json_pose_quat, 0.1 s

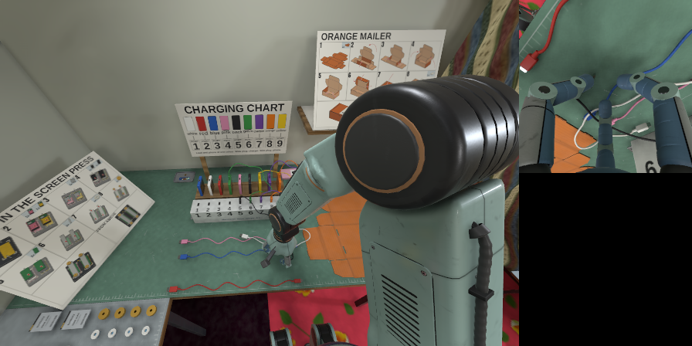R 306 101 28, 1 0 -100, 96 28 1, 33, tips 0 -25 146, 21 12 146, -22 12 147. Base. Camera 55 200 695, 70 -8 -71, -12 -99 0
{"arm": {"position": [0.306, 0.101, 0.028], "rotation": [0.002, 0.598, 0.801, 0.003], "gripper": 0.033, "thumb": [0.000, -0.025, 0.146], "index": [0.021, 0.012, 0.146], "middle": [-0.022, 0.012, 0.147]}, "base": [0.000, 0.000, 0.000]}

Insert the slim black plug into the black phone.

{"arm": {"position": [0.307, 0.102, 0.028], "rotation": [0.002, 0.599, 0.801, 0.003], "gripper": 0.034, "thumb": [0.000, -0.025, 0.147], "middle": [-0.021, 0.012, 0.147]}}
